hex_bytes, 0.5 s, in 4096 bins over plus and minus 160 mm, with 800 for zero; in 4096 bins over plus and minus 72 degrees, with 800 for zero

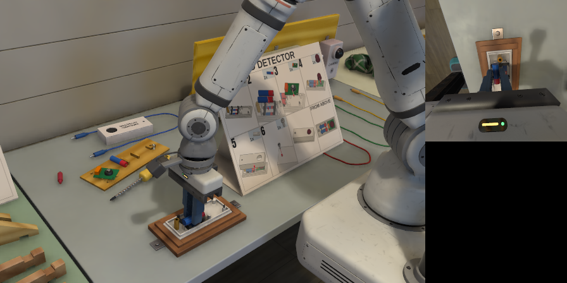R -4 582 681, 0 100 0, -65 0 76, 16. Base. Camera 631, 3 51 86, 100 -6 0

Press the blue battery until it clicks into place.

7F57FE76B800800800ED4800800800
